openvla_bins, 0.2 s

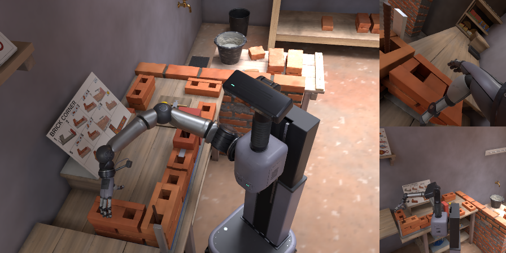R -287 299 1302, 27 72 64, -23 70 -68, 81, tips 13 -28 92, 17 107 92, 4 108 94, -11 108 90. Base. Camera 1344, -7 -69 -72

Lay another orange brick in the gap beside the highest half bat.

128 127 128 128 128 128 255 128 128 128 128 128 128 128 128 128 128 128 128 107 114 125
